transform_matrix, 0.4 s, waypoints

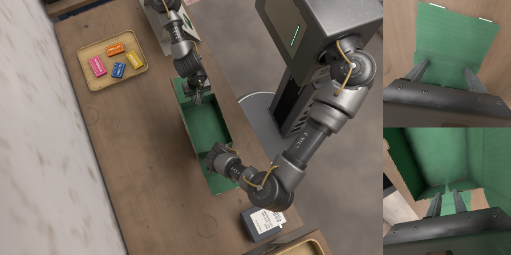R 406 -56 86, 2 0 -100, 100 -4 2, 27. L 417 249 15, 0 -4 -100, 100 -4 0, 88. Base. Camera 557 524 1325, -6 -35 -94, -94 34 -6
right matrix: 0.036 0.999 0.019 0.406 0.999 -0.036 0.002 -0.056 0.003 0.019 -1.000 0.086; gripper: 0.027
left matrix: 0.040 0.999 -0.002 0.417 0.998 -0.040 -0.045 0.249 -0.045 0.000 -0.999 0.015; gripper: 0.088
base: 0.000 0.000 0.000

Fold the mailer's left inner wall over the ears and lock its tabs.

right matrix: 0.036 0.999 0.013 0.407 0.999 -0.036 0.001 -0.054 0.001 0.013 -1.000 0.073; gripper: 0.028
left matrix: 0.040 0.999 -0.008 0.418 0.998 -0.041 -0.052 0.250 -0.052 -0.006 -0.999 0.003
